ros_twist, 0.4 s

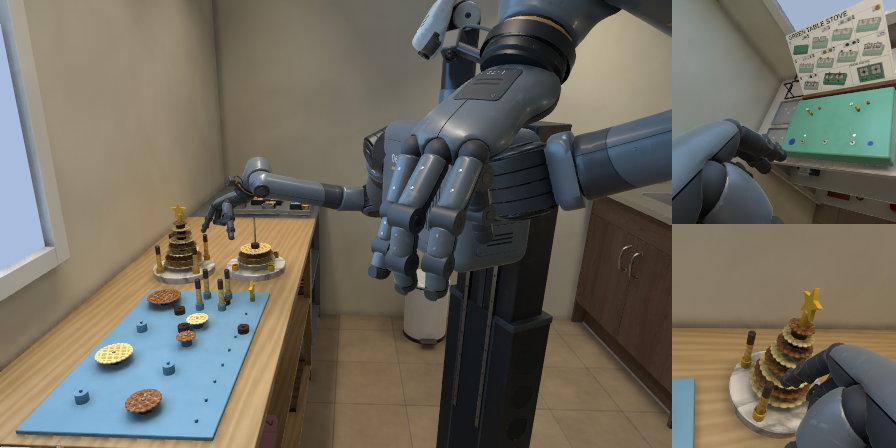R 410 -594 167, 28 18 -94, 46 -89 -3, 70, tips 17 -13 122, 29 104 124, 6 44 75, -13 40 67. L 393 441 476, 0 0 -100, -94 -34 0, 96, tips 17 13 122, 29 -106 123, 6 -107 125, -18 -107 121. Base. Camera 599 706 596, -38 -87 -30, -92 40 1

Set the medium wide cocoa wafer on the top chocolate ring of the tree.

right_twist: {linear: {x: 0.203, y: 0.105, z: -0.082}, angular: {x: -0.02, y: 0.01, z: 0.15}}
right_gripper: {position: 0.070}
right_thumb: {thumb_x: 0.000, thumb_y: 0.000, thumb_z: 0.000}
right_index: {index_x: 0.000, index_y: 0.000, index_z: 0.000}
right_middle: {middle_x: 0.000, middle_y: 0.000, middle_z: 0.000}
right_ring: {ring_x: 0.000, ring_y: 0.000, ring_z: 0.000}
left_twist: {linear: {x: 0.000, y: 0.000, z: 0.000}, angular: {x: 0.00, y: 0.00, z: 0.00}}
left_gripper: {position: 0.096}
left_thumb: {thumb_x: 0.000, thumb_y: 0.000, thumb_z: 0.000}
left_index: {index_x: 0.000, index_y: 0.000, index_z: 0.000}
left_middle: {middle_x: 0.000, middle_y: 0.000, middle_z: 0.000}
left_ring: {ring_x: 0.000, ring_y: 0.000, ring_z: 0.000}
cmd_vel: {linear: {x: 0.000, y: 0.000}, angular: {z: 0.000}}
